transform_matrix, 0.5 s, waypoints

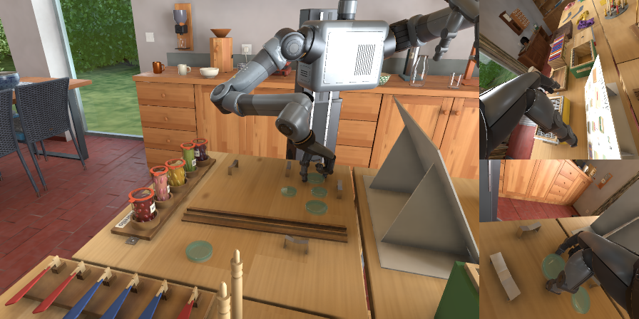R 377 -235 16, 0 0 -100, 0 100 0, 36, tips 17 10 124, 27 82 125, 6 43 75, -13 40 66. L 588 -44 384, 0 0 -100, -100 0 0, 96, tips 17 13 122, 29 -106 123, 6 -107 125, -18 -107 121. Base. Camera 1136 -673 458, -88 22 -41, 25 97 0
right matrix: -1.000 0.000 -0.003 0.377 0.000 1.000 0.001 -0.235 0.003 0.001 -1.000 0.016; gripper: 0.036; thumb: 0.017 0.010 0.124; index: 0.027 0.082 0.125; middle: 0.006 0.043 0.075; ring: -0.013 0.040 0.066
left matrix: 0.000 -1.000 0.001 0.588 -1.000 0.000 -0.001 -0.044 0.001 -0.001 -1.000 0.384; gripper: 0.096; thumb: 0.017 0.013 0.122; index: 0.029 -0.106 0.123; middle: 0.006 -0.107 0.125; ring: -0.018 -0.107 0.121
base: 0.000 0.000 0.000

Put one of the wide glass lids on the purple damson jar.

right matrix: -0.998 0.058 -0.003 0.355 0.058 0.998 -0.001 -0.274 0.003 -0.002 -1.000 0.060; gripper: 0.019; thumb: 0.017 0.020 0.123; index: 0.026 0.070 0.123; middle: 0.006 0.043 0.072; ring: -0.013 0.040 0.063
left matrix: 0.000 -1.000 0.001 0.589 -1.000 0.000 0.000 -0.044 0.000 -0.001 -1.000 0.384
